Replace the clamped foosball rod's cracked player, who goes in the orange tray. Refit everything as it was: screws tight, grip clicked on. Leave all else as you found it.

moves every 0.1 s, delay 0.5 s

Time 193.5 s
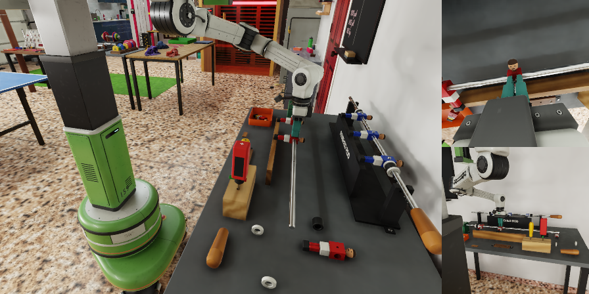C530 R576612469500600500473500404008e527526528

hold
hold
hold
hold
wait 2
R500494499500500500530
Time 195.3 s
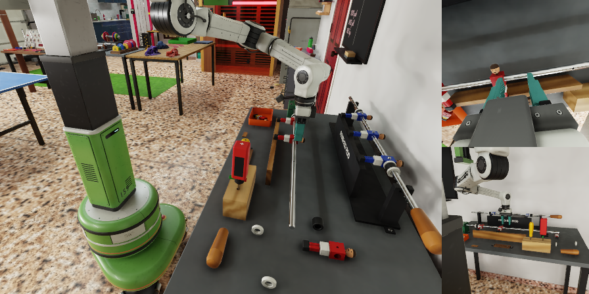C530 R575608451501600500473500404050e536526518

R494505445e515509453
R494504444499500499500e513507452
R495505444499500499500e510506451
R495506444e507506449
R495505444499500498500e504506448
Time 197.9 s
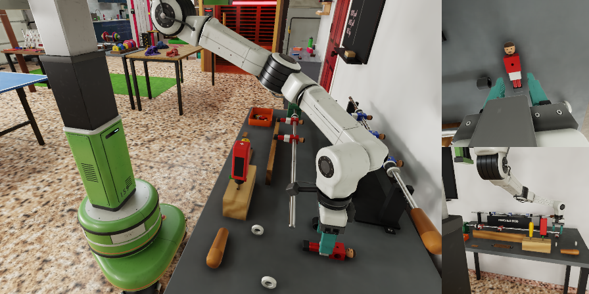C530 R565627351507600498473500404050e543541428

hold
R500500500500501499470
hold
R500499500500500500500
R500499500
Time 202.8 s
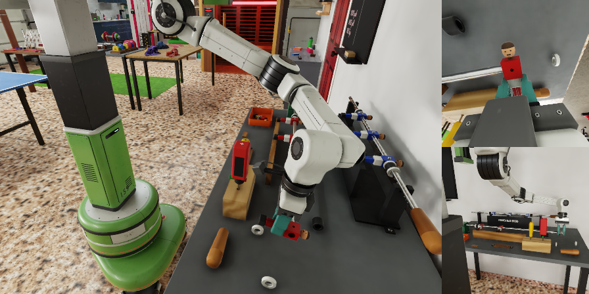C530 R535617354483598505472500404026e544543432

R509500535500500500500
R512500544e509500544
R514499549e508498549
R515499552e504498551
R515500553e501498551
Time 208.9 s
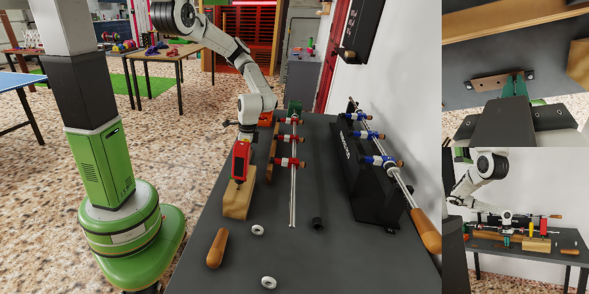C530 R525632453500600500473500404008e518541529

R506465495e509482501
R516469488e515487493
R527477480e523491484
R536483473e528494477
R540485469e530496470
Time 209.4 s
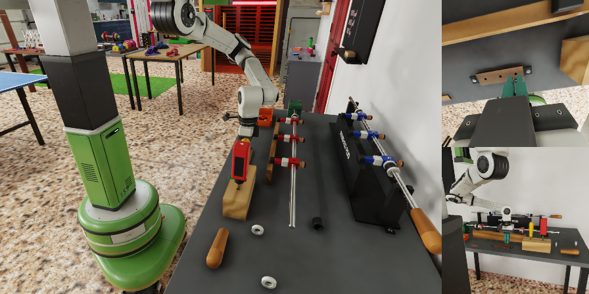C530 R526622453500600500473500404008e519536531

R542486468e528497469
R542487468e526496469
R541487469e524495469
R538489472e521495471
R530497478e515499476
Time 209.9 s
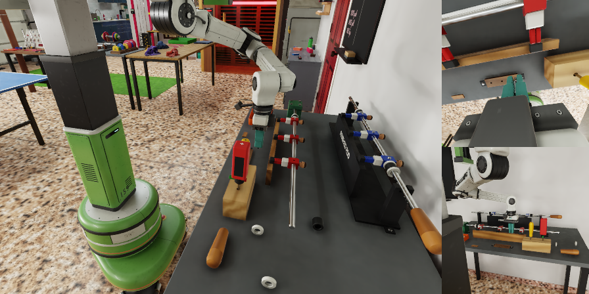C530 R538610444499600500472500404008e528531525

R522505484
R512510491
R504511497
R500508500
hold
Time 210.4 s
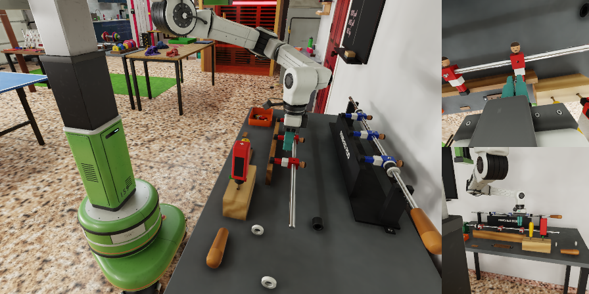C530 R559604428499600500472500404008e542529508

hold
R500499500
hold
hold
R500502500
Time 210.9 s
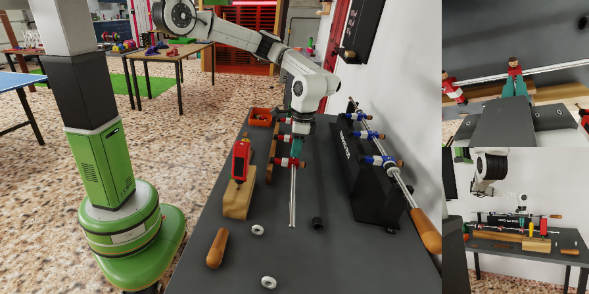C530 R564609424499600500473500404008e544532502

R500505500
R500506500
R500506500
R500506500
R499505500
R499503500
hold
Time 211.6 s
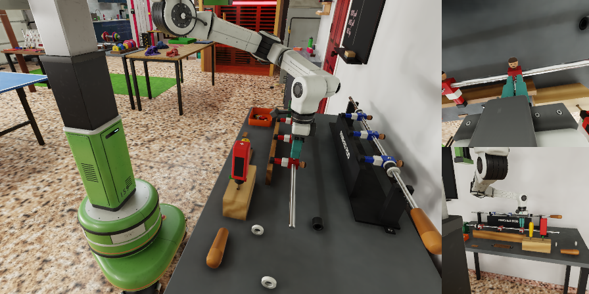C530 R564610424500600500473500404008e544533502

R500500500
hold
hold
R500501500
R500501500500500500512
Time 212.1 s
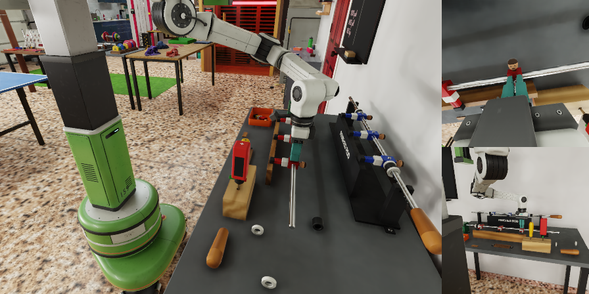C530 R564612424500600500473500404008e544534502

R500501500
hold
hold
hold
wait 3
R495498502500500499540
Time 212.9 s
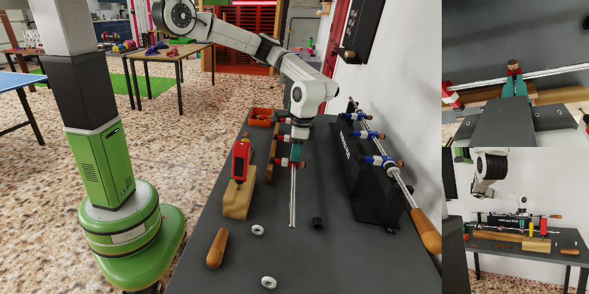C530 R564613424500600500473500404008e544534502

R490497504500500499540
R482495508499500499540e495495512
R473494511499500498532
R464491515499500497500
R457490517499500497500
R454489519499500497500e484496525
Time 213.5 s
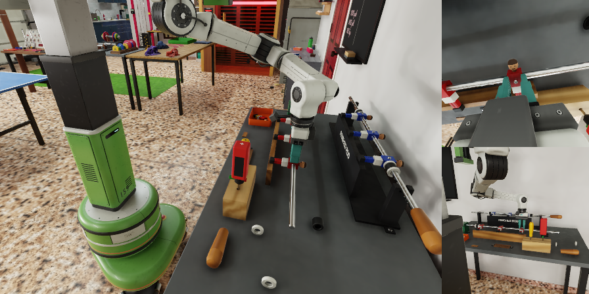C530 R562613425500600500472500404033e543534503

R453489518499501497500e485495523
R452488515499501497500e487497517
R451488510499500497500e490502511
R453487499500500496500
R456486486499501496500
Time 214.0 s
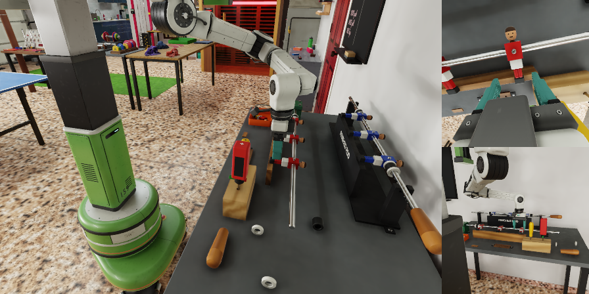C530 R548609431505600498473500404070e538532513

R462487472499501496500
R468488462499500497500e526528439
R473488456499500497500e534513422
R477489454500500497500e537495411
R479489454499501497500e531480406
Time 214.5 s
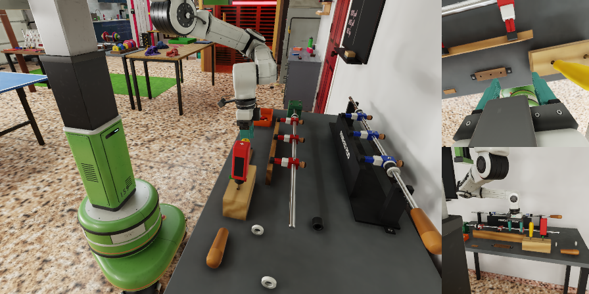C530 R522603437511599496472500404070e533533519

R479490455499501497500e522474408
R481491460499500497500e513472419
R485492467499500498500e503481439
R490494477e498491463
R494497487499501499500e497499481
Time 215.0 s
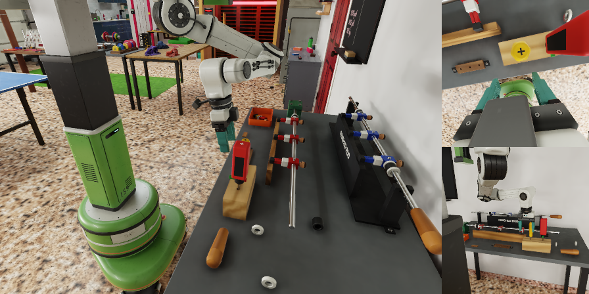C530 R506596418518598495471500404070e547541485

R497498494
hold
hold
hold
R502504500500500498460
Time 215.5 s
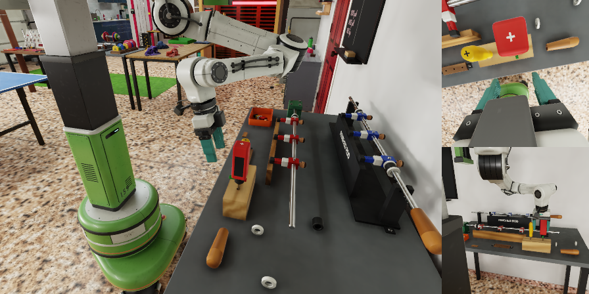C530 R497592398523597493471500404070e553530447

R504508499499500496460
R506511498498500495460
R507513498498500494500
R507514498498499494460
R507514498498499493460
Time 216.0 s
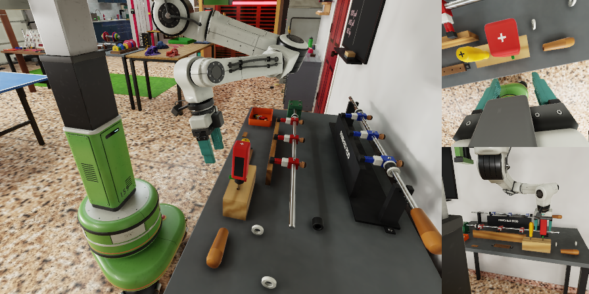C530 R497592397524597493470500405070e552530446

R507514498498500493460
R507514498498500493464e498502492
R508513498498500494500
R507513498498500494500
R506513498499500495500
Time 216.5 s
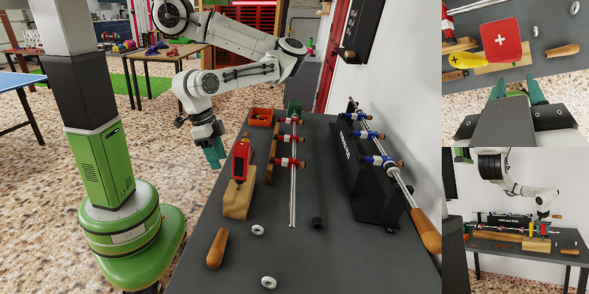C530 R500598396533594490471500404041e551532445

R504511499499500496500
R503509499
R501507500
R501505500
hold
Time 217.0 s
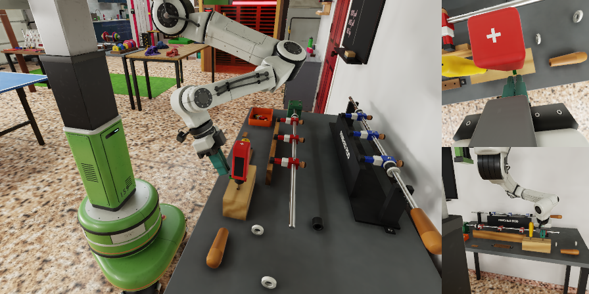C530 R504606395544589487471500404002e550535441

hold
hold
R500505500
R501506500
R503506499
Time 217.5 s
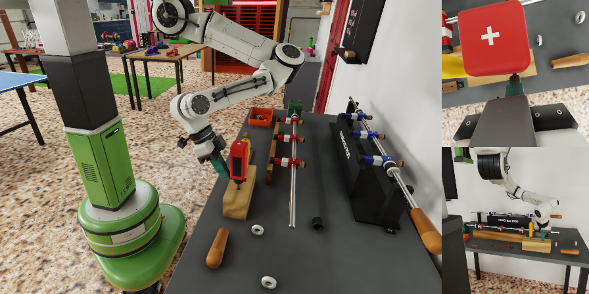C530 R505609395547587486471500404000e549537441

R505506499
R505506499
R504506499
R504506499
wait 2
R500503501501500501540e500498498
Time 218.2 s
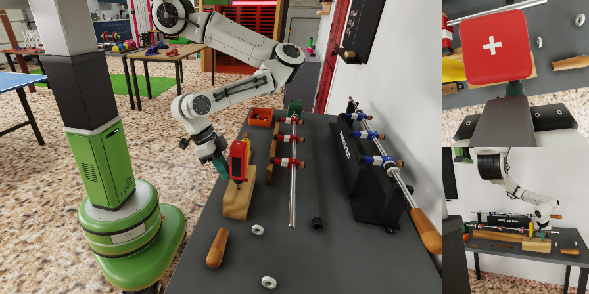C530 R506609394548587485471500404000e549536441

R496498502501500501540
R490487503500500501540
R487474504500500501540e501486486
R491461502500500500540e504462474
R497452500500500500540e505441471
R500449500501501501540e503433478
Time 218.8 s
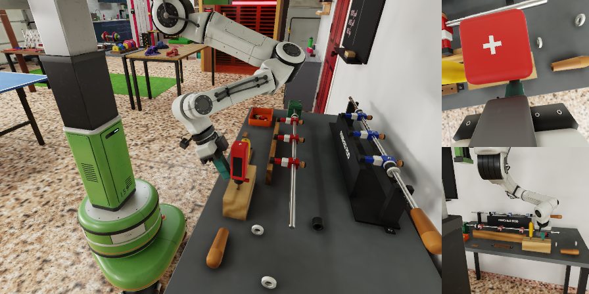C530 R506609394547587486471500404000e549536441

R501451500502503501540e502432487
R501459499502506501538e500444497
R502469499503510501500
R504482499505513502500
R505491498505516503500
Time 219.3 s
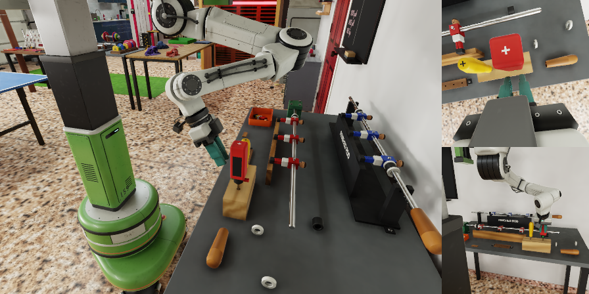C530 R502593395547587485471500404023e551521432

R505497497505517503500
R505500497506518503500e506493523
R505501497506518503500e506496524
R504501498506518503500e505495522
R504500499506517503500e503492519
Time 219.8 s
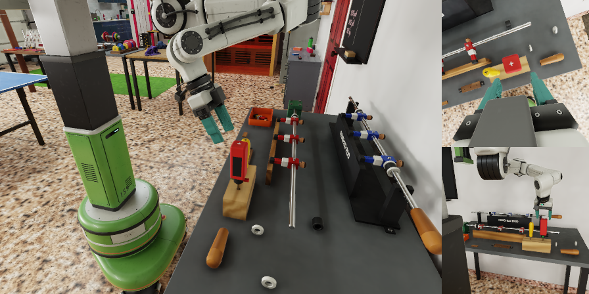C530 R503574395542589484457504410068e552496432

R505500498505517503500e502490519
R505500498505518503500e501491517
R504500498506518503500e501492514
R505500498506518503500e500493513
R505501499506518503500e500495512
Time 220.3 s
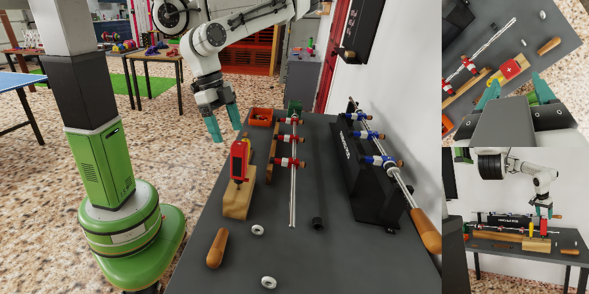C530 R506574394530594481428509431070e555490446

R504500499506517503500e501496510
R504500499505517503500e500497509
R505501499505518503500e501498510
R505501500506518503500e500499506
R504500499506518503500e500499503
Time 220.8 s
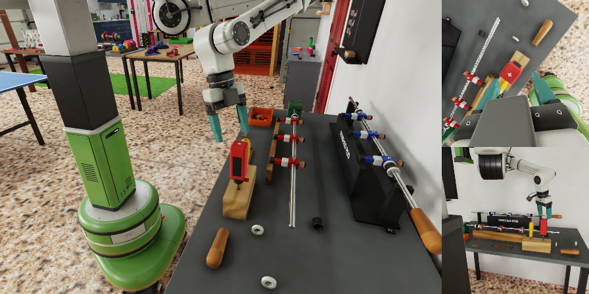C530 R509574393519597483409511459070e555486454

R505500499506518503500
R505500499506517503500
R505500500506517503500
R504500500505515503500
R504500500504513502500
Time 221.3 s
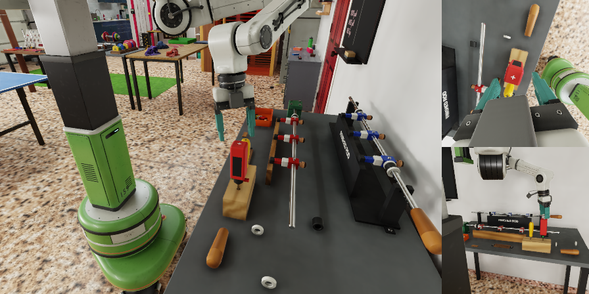C530 R511574392510599488401508488070e555485457

R502500500502509501500
R501500500501505501500
R501499500501502501500
hold
hold
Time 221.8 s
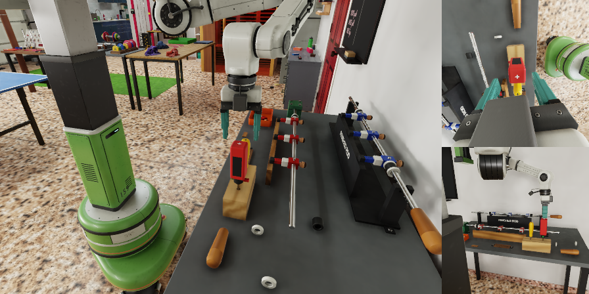C530 R513574392502600497402502520070e556486458

hold
R499504500500501500500e500500498
R498509501500502500500e500502496
R498517501500502499500
R498524501500502499500
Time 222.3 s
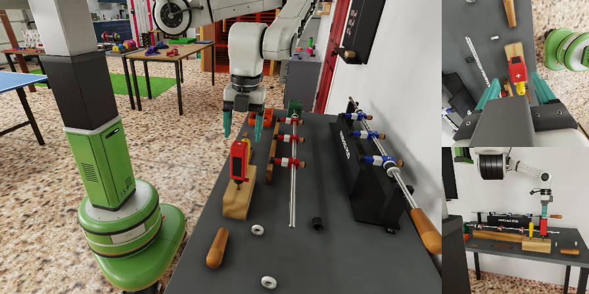C530 R514574392500600500404500529070e556487458

R499529500
R500530500
R500529501e501519494
R500527500e501517495
R499520500e500513495
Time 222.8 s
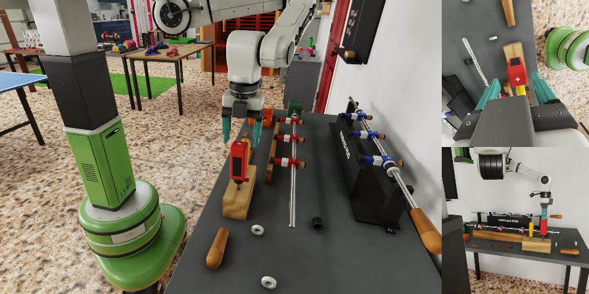C530 R514579392500600500405500531070e556489456

R499512500e500508497
R500505500e500504499
Re500501500
hold
R500500500500500500460
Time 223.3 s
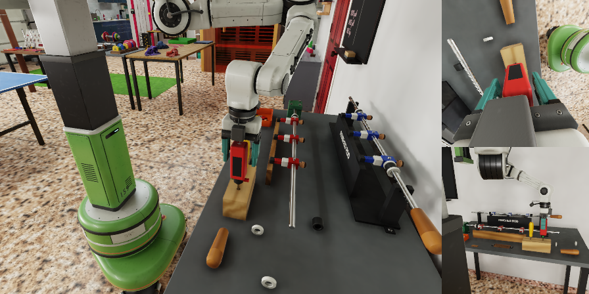C530 R514595392500600500405500532070e557499453

R500499500500500500460
R500499500500500500460
hold
R500500500500500500460
R500500500500500500460
R500500500500500500460
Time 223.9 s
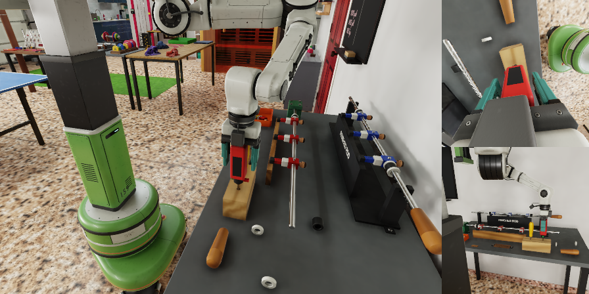C530 R514597392500600500405500532070e557502452

R500500500500500500490
R500500500500500500490
R500500500500500500490
hold
hold
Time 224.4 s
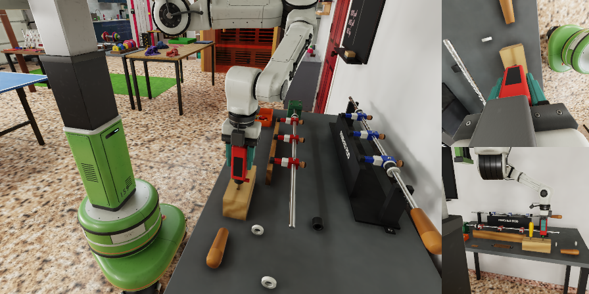C530 R514597392500600500405500532046e557502452

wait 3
R499500500e501505504
Re501516510
Re500526515
Re501536519
Re499550523
R500498500e497538517
R500494500e498518510
R500486500e500505507
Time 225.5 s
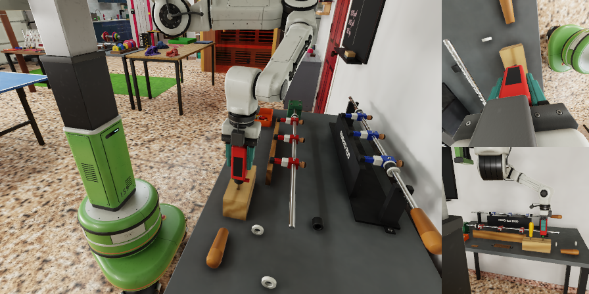C530 R514597392500600500405500532046e557503453

R500474500e502490504
R499464500e503480502
R499459500e503478502
R501462500500499500500e502477502
R505470501500497500500
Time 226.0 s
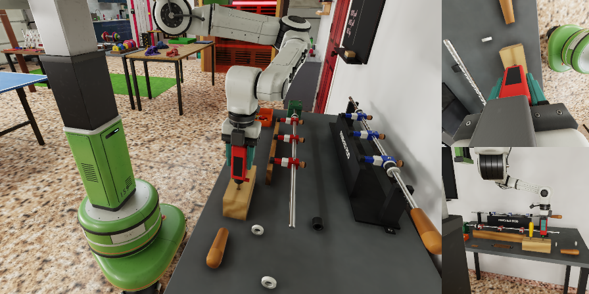C530 R514595392500600500405500532046e556519461

R509480503500493500500
R515490504500488501500
R520496505500484500500
R523498506500482500500
R525499507500481500500
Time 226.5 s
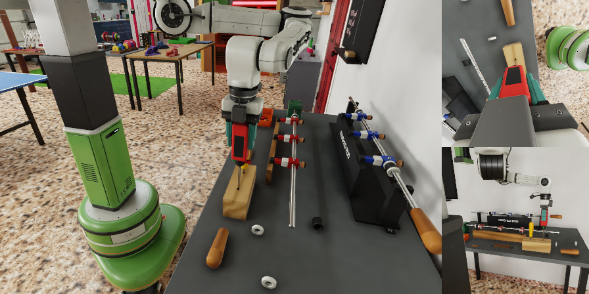C530 R514577392500600500405500531046e557508462

R526499507500481500500e498499517
R525498507500481500500e498497516
R524498508500481500500e498496517
R524498509500480500500
R523498510500480500500
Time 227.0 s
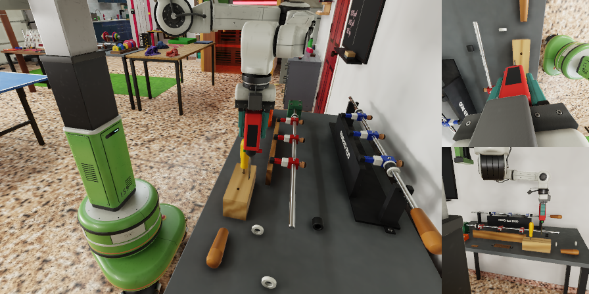C530 R524574395500600500400500506046e557508471

R522498511500481500500
R520499513500481499500
R520498514500480499500
R520498515500480500500
R519498516500481500500e495498518
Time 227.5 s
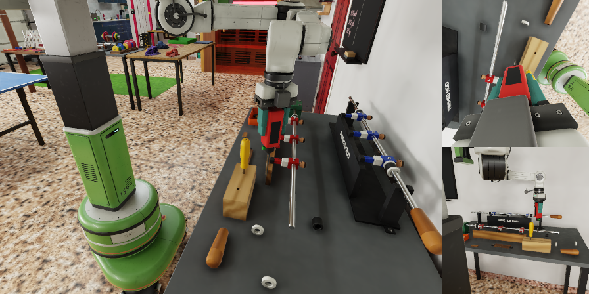C530 R536573398499600500404499473046e556507478

R518498518500481500500e495495518
R517498519501481500500
R516498520500481500500
R516497520500481500500
R516499521500480500500e492506518
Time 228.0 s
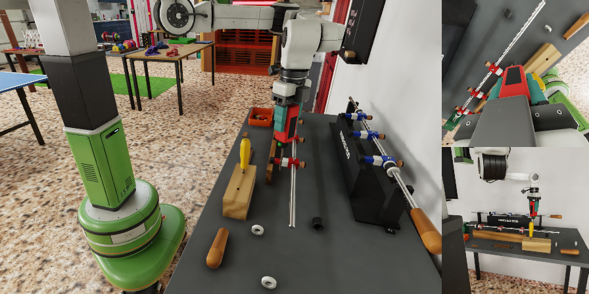C530 R547573405500600500420500440046e554508487

R515499519500481500500e491516519
R513499518500484500500
R511499515500487500500
R508498510500490500500e496505507
R504498505500494500500e498507502
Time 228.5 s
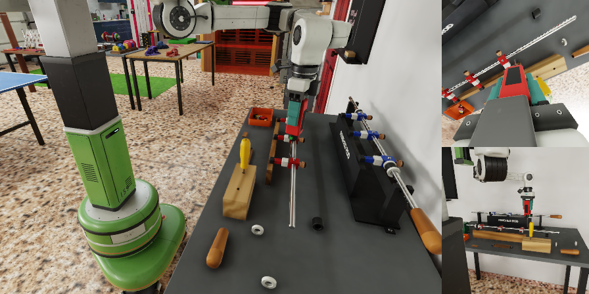C530 R556573415500600500445500416046e551507497

Re499505501
hold
hold
R500501500
R500504500
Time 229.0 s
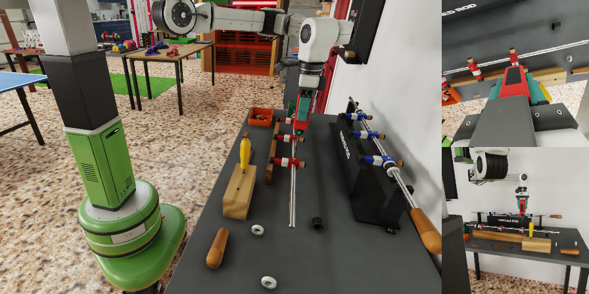C530 R563573424499600500471500404046e547512505

R500505500
R499505500
R499504500
R500504500
R500506500
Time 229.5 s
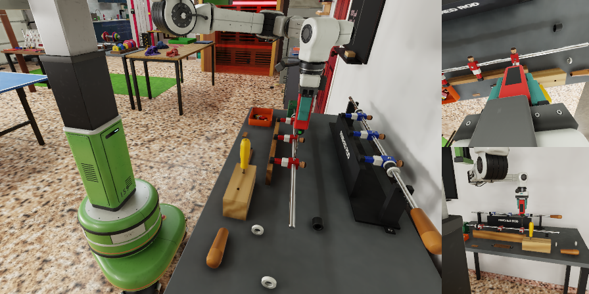C530 R564573424499600500473500404046e547514505

R500507500
R500508500
R500507500500500500500
hold
hold
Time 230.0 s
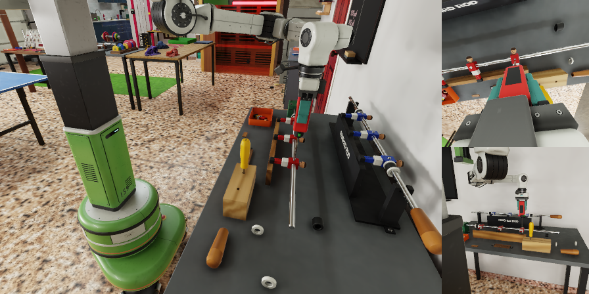C530 R563575424499600500473500404046e547515505

R500507500
hold
hold
hold
R500507500
